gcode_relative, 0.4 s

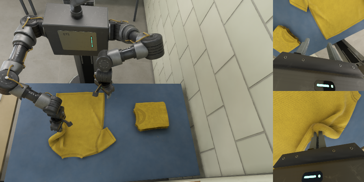R 586 -129 837, 24 -6 -97, 93 -25 25, 4. L 442 154 1082, 0 0 -100, -71 -70 0, 60. Base. Camera 926 159 2075, -44 17 -88, 7 99 15

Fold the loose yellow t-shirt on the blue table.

T1 G91 G1 X-0.2 Y3.2 Z-0.3 A-0.3 B-0.3 C-0.1 S14.8
